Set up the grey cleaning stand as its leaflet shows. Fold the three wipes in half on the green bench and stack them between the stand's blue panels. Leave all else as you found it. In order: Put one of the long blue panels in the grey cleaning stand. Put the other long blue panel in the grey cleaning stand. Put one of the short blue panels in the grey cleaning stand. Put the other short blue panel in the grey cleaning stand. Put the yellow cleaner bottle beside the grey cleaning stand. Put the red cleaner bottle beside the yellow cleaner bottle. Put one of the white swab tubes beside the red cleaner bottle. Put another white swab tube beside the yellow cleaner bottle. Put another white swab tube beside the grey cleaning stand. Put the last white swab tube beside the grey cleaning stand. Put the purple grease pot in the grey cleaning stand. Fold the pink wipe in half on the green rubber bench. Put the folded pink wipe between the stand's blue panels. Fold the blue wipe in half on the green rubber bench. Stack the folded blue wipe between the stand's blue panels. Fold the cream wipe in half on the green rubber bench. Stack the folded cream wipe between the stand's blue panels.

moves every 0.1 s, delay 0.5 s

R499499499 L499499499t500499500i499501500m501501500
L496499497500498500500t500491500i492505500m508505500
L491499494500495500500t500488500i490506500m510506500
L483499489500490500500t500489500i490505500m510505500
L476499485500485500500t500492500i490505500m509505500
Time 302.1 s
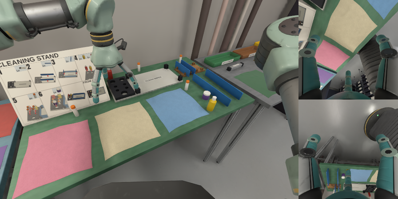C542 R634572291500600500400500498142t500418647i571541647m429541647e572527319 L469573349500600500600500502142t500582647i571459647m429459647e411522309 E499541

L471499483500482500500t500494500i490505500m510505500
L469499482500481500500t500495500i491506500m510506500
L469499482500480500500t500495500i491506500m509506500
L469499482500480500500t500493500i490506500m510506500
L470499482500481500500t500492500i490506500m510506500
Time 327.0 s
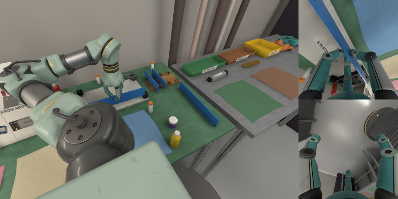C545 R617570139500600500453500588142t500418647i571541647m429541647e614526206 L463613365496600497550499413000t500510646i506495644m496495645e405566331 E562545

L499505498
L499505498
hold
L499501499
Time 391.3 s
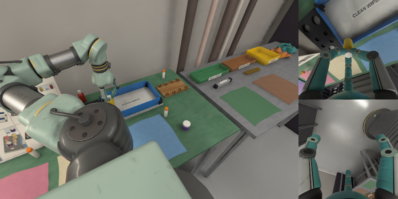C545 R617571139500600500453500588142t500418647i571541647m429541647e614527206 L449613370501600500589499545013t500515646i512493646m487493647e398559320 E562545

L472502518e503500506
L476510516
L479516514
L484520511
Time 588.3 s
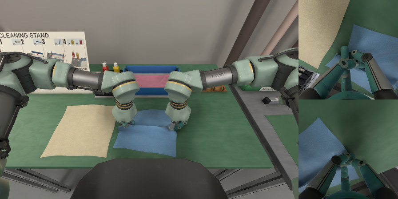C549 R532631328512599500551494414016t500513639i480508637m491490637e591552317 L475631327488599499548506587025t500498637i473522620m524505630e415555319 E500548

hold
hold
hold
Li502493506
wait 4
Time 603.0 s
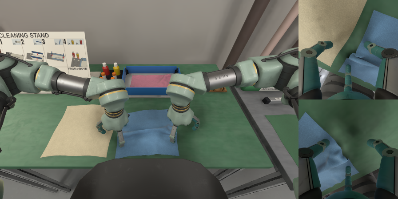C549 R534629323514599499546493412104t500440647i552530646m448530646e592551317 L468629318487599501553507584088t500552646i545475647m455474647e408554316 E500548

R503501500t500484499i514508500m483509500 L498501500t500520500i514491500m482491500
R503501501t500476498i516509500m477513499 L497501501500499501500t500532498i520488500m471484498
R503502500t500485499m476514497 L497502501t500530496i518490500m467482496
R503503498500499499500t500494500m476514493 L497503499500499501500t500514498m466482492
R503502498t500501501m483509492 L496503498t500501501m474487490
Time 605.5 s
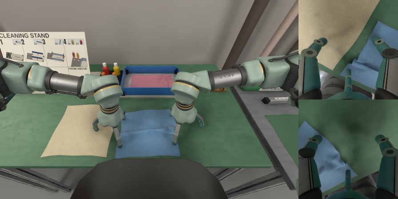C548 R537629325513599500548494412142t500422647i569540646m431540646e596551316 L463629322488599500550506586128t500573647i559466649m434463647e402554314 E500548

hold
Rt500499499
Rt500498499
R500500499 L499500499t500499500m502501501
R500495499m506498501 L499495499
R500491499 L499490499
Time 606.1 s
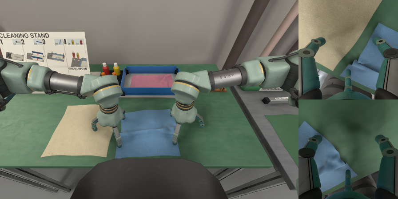C548 R537629325513599500548494413142t500422647i569540646m431540647e596551316 L463629322487599500550506587130t500574647i561465647m435463646e403554314 E500548

R500490499 L499489499500500501500
Rm497501499 Lt500507500i508495500m495497500
Rm495502498
Rt500501500
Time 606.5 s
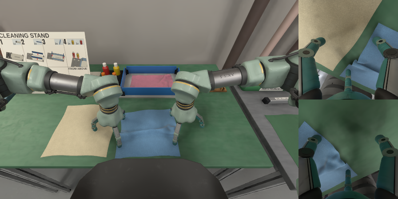C548 R537629325513599499548493412142t500420646i569540646m431540647e596551316 L463629322487599500550506587130t500574647i561465647m435463646e403554314 E500548

hold
hold
hold
R500498499t500509500i492496500m508495500 L500498499t500490500i494504500m507504500
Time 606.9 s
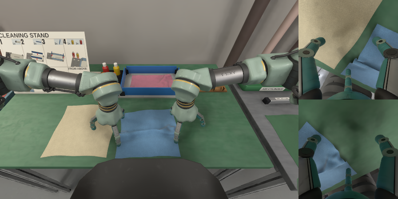C549 R537627325514599500548493412141t500420646i569540646m435538648e596549315 L462627322486599500550507587137t500577647i565462647m434462647e403552314 E500548

R500496499t500513500i489494500m511494500 L500496499t500488500i491506500m510506500
R500495499t500512500i490494500m510494500 L500494499t500489499i492505499m510505499
R500493499t500507500i490494500m510494500 L500493499t500493499i492505499m509505499
R500493499t500505500i490494500m510494500 L500493499t500495500i491505499m510506500
R500492499t500504500i490494500m510494500 L500492499t500495500i490506500m511507500
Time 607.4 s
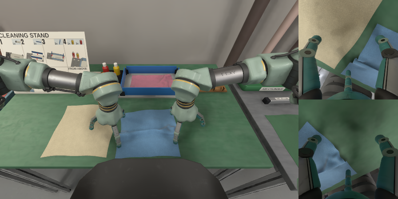C549 R537627325514599500548493412138t500423646i567539647m434539647e596549315 L462627322486599500549507587139t500578647i567461647m433461647e403552314 E500548

R500493499t500505500i490494500m510494500 L500492499t500495500i490506500m511507500
R500494499t500507500i490494500m510494500 L501493499t500493500i489506500m511506500
R500494499t500509500i490494500m510494500 L501494499t500492500i490506500m511506500
R500495499t500509500i490494500m510494500 L500495499t500491500i490506500m511506500
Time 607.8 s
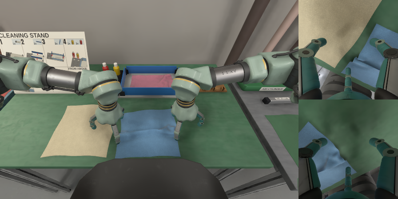C549 R537625325514599500548493412108t500436647i553531647m447530647e596548315 L462625322486599500549507587111t500565646i555468647m446469646e403550314 E500548

R501495499t500509500i490494500m510494500 L500496499t500491500i490506500m510506500
R501496498t500508500i490494500m510494500 L500497499t500491500i490506500m510506500
Rt500512500i489494500m511494500 Lt500489500i490506500m510506500
R500498499t500512500i489494500m510494500 Lt500488500i489506500m510506500
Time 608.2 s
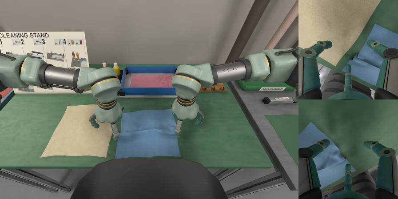C549 R537623325514599500548493412085t500444647i541524647m459524647e596546315 L462623322486599500549507587086t500557647i543475647m459477646e403549314 E500548

Rt500512500i495497500m505497500 Lt500488500i490506500m504502500
R499499499t500512500i495497500m504498500 L501499499t500488500i495503500m504502500
R498499499t500506500i498499500 L502499499t500488500i496502500
Rt500507498i488493496m512493496 L503498499t500497499i494503498m507504498
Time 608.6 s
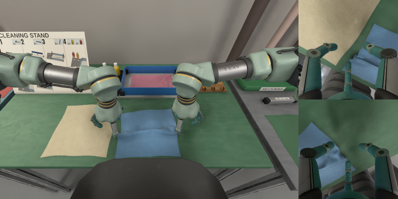C549 R537622325514599500548493412059t500456647i529517647m471517647e596546315 L462622322486599500549507587060t500545647i531482647m471484646e402548314 E500548

R498499499t500503500i499499500m501499500 L503498499t500489495i482510492m517510492
R497499499t500506498i493496497m507496497 L503499499500500499500t500497499i497502499m502501499
R497499499t500513495i487493493m513493493 L504499498t500490498i492505497m507504497
R496499499500500501500t500501501i504502501m496502501 L504499498t500503503i510495504m491495504
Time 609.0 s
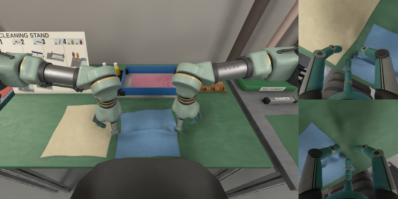C549 R537622325514599500548493412039t500470647i522513647m477513647e596546315 L463622322486599500550507587039t500530647i523487647m477487647e403548314 E500548

R496498499 L505499498t500503502
R496498499 L505499499500501500500t500504502
R496498500 L506499499
R495499500 L506499499
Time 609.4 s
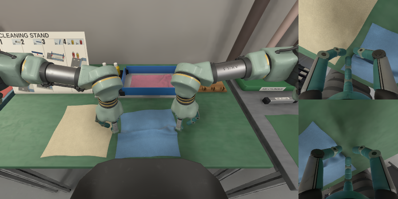C549 R536622325514599500548493412020t500478644i514508643m486508643e595546315 L464622322487599500550507587020t500522644i514492643m486492643e403549314 E500548

R494499499 L506499498
R494499499 L506499498
R494499499 L507499498
R494499499 L507499499
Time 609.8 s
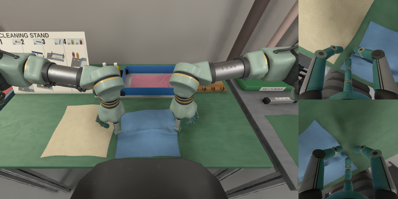C549 R534622325513599500548494412033t500475647i521512646m479512646e594546316 L466622322487599500550507586033t500525646i521488646m479488646e405549315 E500548

R494499499500499501500 L507499499
R494499499 L507499499500500499500
R493499500 L508499498
R493499499 L508499498
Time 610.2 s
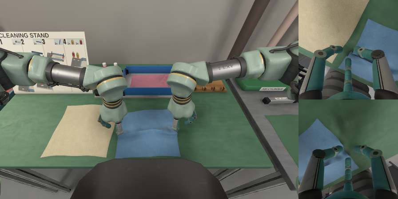C549 R533622326513599500548494412033t500475647i521512646m479512646e592546317 L468622322487599500550506586033t500525646i522488646m479488646e407549316 E500548

R494499499 L507499498
R496499499 L505499499
hold
R499499499
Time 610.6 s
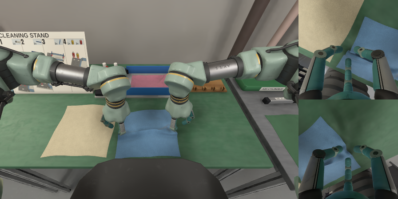C549 R530622326512599500549494413033t500475647i521512646m479512646e591546317 L470622322488599500550506586033t500525646i522488646m479488646e409550317 E500548

hold
hold
hold
hold
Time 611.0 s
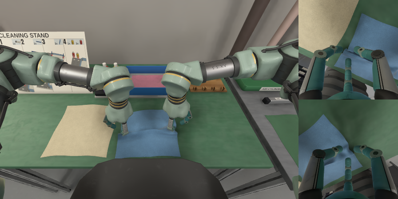C549 R529622326512599500549494413033t500475647i521512646m479512646e589547318 L472622321488599500550506586033t500525646i522488646m479488646e411550318 E500548

hold
R501500497t500498500i502501500m498501500 L499499497t500505500i504497500m495497500
R501501495500499500500 L498499495500499500500
R502503493500498500500 L496500492500498500500
R502505493500497500500 L496502492
R502507495 L497506493500498500500
R501510497 L498509496
R500512498 L499512498
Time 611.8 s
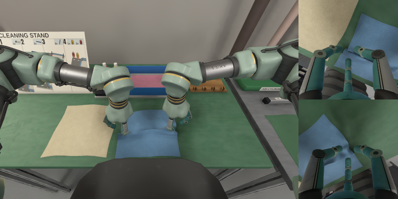C549 R529622325512599500549494413037t500473647i523513646m477513646e589547318 L472622321488599500550506586042t500529647i525486646m475486646e411550318 E500548

R500513499 L500513499
R500511499 L500512499
R500508499 L501508499
R500505498 L500504499
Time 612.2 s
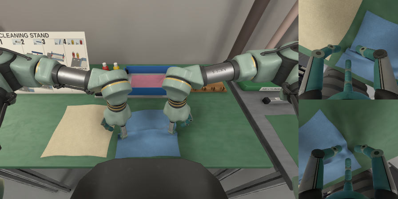C549 R529625324512599500551494414038t500473647i523513646m477513646e590549318 L471624319488599500548506587044t500530647i526485646m474485646e410552317 E500548

L500502499
L500500499
Rm500501501
hold
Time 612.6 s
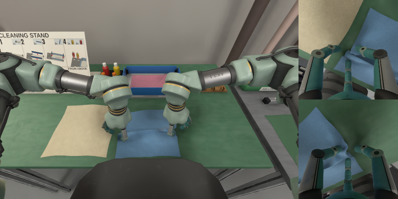C549 R529630323512599500551494414037t500473647i523513646m477513646e589552318 L471629319488599499548506587044t500530647i526485646m474485646e410555317 E500548

Rm499501501
Rt500499500
Rt500504500i497498500m503499500 Lt500496500i497502500m503502500
R500501499t500512500i490494500m510494500 L501499499t500488500i490506500m510505500
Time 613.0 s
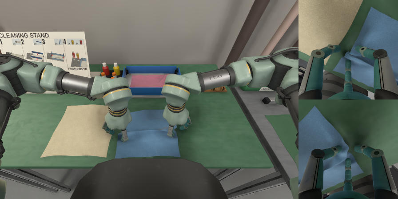C549 R529630324512599500551494414037t500473647i523513646m477513646e589552318 L471629319488599499548506587044t500530647i526485646m474485646e410555317 E500548

R499501499i490494500 Lt500488500i490506500m510505500
R499502499t500509500m503498500 L502500499t500488500i490506500m510506500
Rt500511494i485492492m517490491 Lt500495500i495503500m509505500
R499503501t500522487i473485481m530482480 L503500500t500495500i495503500m504503500
Rt500525483i469483474m535479473 Li496502500m504503500
R498500498t500520487i475486479m527485479 L502499499t500489495i487508493m512507493
R497500498 L502499498t500480488i476514483m524514483
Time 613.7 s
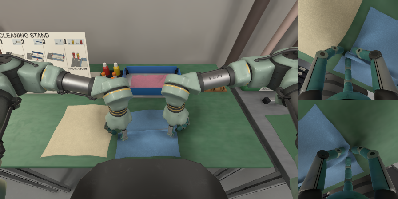C548 R529630323512599500551494414019t500485647i514508647m482511647e589552319 L471629319488599500548506587021t500517647i516491647m483490646e410555318 E500548

Rt500519488i478487481m525485480 Lt500482489
R497501498i479488482 L502499499t500488494i486505491m517510489
R497501498t500518489i480488483m524486481 Lt500491495i488503493m514509491
Ri480488484m524486482 L502500499t500492496i490502495m512508493
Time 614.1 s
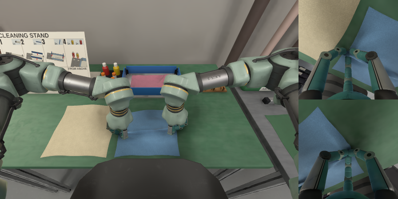C549 R528631324512599500551494414000t500492643i505503642m492505643e588552319 L472630319488599499548506587006t500511646i510495646m490494646e411556318 E500548

Rt500517490i481489485m523487483 Lt500493497i491502496m511507494
L501499499t500494498i493501497m509507495
Rt500516490i482489486m522487484 Lt500495497i494501497m508506495
Rt500515491i482490487m521488485 Lt500496498i495500498m507505496
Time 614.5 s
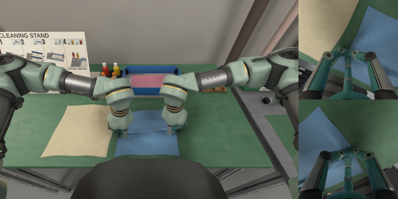C549 R528631324513599500551494414000t500492643i505503642m492505643e587553319 L473630319488599499548506587001t500508644i507499643m491494645e411556318 E500548

Ri483490488m520488486 Lt500498499i497499500m504504498
Rt500514491i484491488 Li498498500m503503498
Rt500514492i484491489m519489487 Lt500499500i499498500m502503499
Rt500513492i485492489 Lt500499500i500497500m502502499
Rt500513493i486492490m518490488 Lt500500501i500497501m501502500
Rt500512493i487492491m517490489 Lt500499500i499499500m502503499
R499500498t500511494i487493492m516491490 Lt500495497i493503497m509506495
Ri488493492 Lt500489494i486507492m515510490
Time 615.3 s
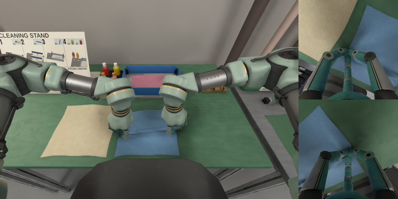C549 R528631324513599500551494414000t500491644i505503642m491505644e587553319 L473630319488599500548506587004t500509646i509497645m490493646e412556318 E500548

R499499499 L500499499t500487493i483508490m518511488
R499499499m515491490
Ri488494492 Lt500488493
Ri489494493m515492491 Li485506490
hold
Rt500510495
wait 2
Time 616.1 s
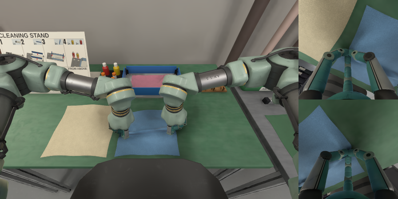C549 R527630324512599500551494414000t500491645i505503642m491505644e587552319 L473630319488599500548506587000t500507645i506499644m491493646e412556318 E500548

Rt500511494
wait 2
R499498498 L500498499
R499497498 L500496499
R499494498 L500494499
R499492498 L500492499
R499489497m515491491 L501490500
R499488497 L501488500
R500486497500500501500 L501487500500500499500
R500485497500500503500i490494494 L500486499500500498500
R501483496500501503500 L499484499500501497500
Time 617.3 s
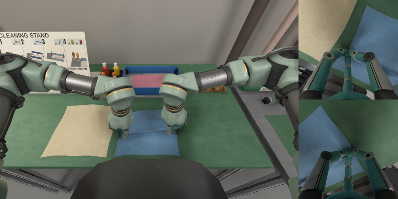C549 R527629323512599500551494414000t500492645i503502642m491505644e587552319 L473629319488599499548506587000t500507645i506499644m491493646e412555318 E500548

R501482495500501503500 L499483499501501497500
R501483496500501503500m516491490 L500484500500501497500
R500486496t500512494 L500487499
R500491497
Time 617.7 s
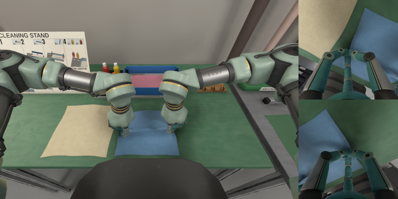C549 R527625323511599500551494414000t500491645i503502642m491505644e588549318 L473624319489599499548506587000t500507645i506499644m491493646e411552318 E500548

L500496499
Ri490494493
Rt500512493
hold
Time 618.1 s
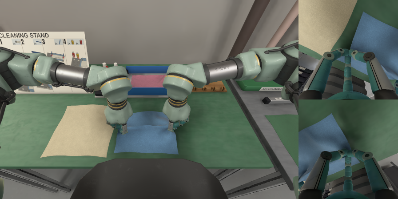C549 R527620322508600500551496414000t500491645i503502642m491505645e591546317 L473620319492600500549504587000t500507645i506499644m491493646e409550317 E500548

R501498499 L500498499501500499500
R501494498 L500494498
R502488496500501501500 L500488497
R503481493500501502500 L501480495500501498500
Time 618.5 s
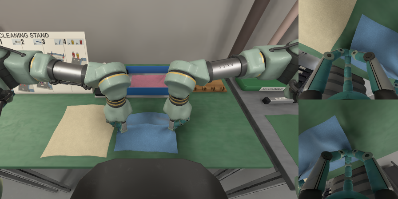C549 R527618321507600500551496414000t500491645i503502642m491505645e591546317 L473618319493600500549504587000t500507645i506499644m491493646e409549317 E500548

R504475491500501503500 L503474494500501497500
R505472490500501503500 L504471493500501497500
R505470489500501503500 L504471492500501497500
R505471489 L504471492
R505471488500500502500 L504471492500501498500
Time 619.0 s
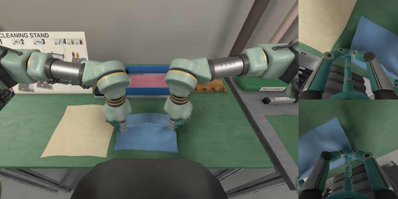C549 R528614320506600500550497413000t500491645i503502642m491505645e593544316 L474614318495600500550502587000t500507645i506499644m491493646e408547316 E500548

R505472488500500502500 L505472491
R506473488 L505473490500500498500
R506477489500500501500 L505477490
R505482491 L504482492
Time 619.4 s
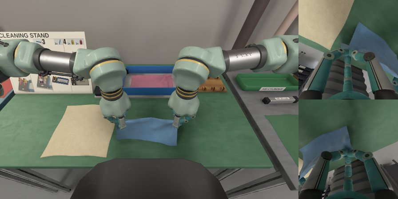C549 R529605317503600500549499413000t500491645i503502642m491505645e597539313 L475605317498600500551501586000t500507645i506499644m491493646e406542315 E500548

R502489494 L502489495
hold
hold
hold
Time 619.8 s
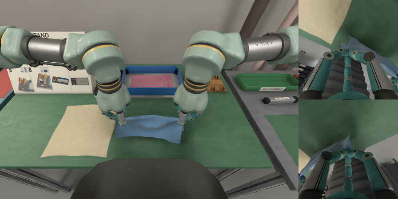C549 R531596313501600500549500413000t500491645i503502642m491505645e601534310 L477596314500600501551500586000t500507645i506499644m491493646e407537314 E500548

hold
hold
hold
hold
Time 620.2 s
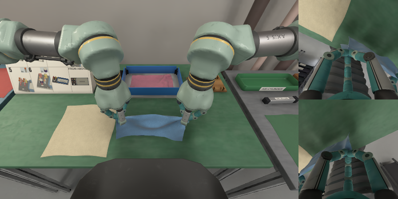C549 R532593312500600500549500413000t500491645i503502642m491505645e601532309 L477593313500600500551500586000t500507645i506499644m491493646e407535314 E500548

hold
hold
hold
hold
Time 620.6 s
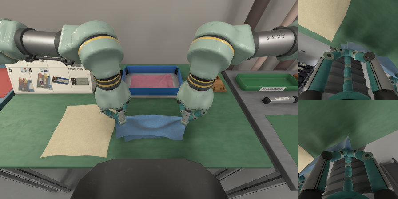C549 R532593312500600500549500413000t500491645i503502642m491505645e601532310 L477593313500600500551500586000t500507645i506499644m491493646e407535314 E500548

hold
hold
hold
hold
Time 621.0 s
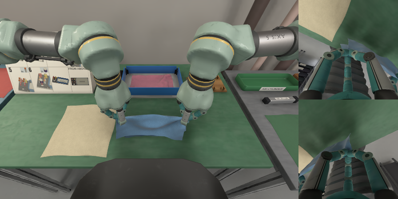C549 R532593312500600500549500413000t500491645i503502642m491505645e601532309 L477593313500600500551500586000t500507645i506499644m491494646e407535314 E500548

hold
hold
hold
hold
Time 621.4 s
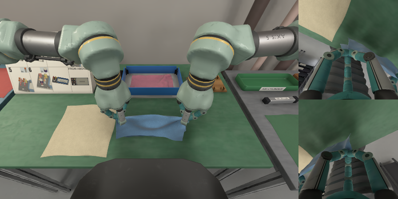C549 R532593312500600500549500413000t500491645i503502642m491505645e601532310 L477593313500600500551500586000t500507645i506499644m491493646e407535314 E500548

hold
hold
hold
hold
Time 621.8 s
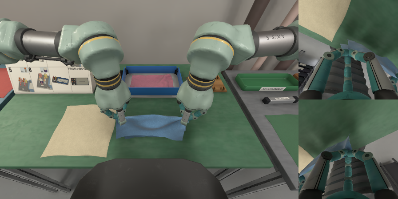C549 R532593312500600500549500413000t500491645i503502642m491505645e601532310 L477593313500600500551500586000t500507645i506499644m491493646e407535314 E500548

hold
hold
R500503500 L500504499
R500509501 L500509500
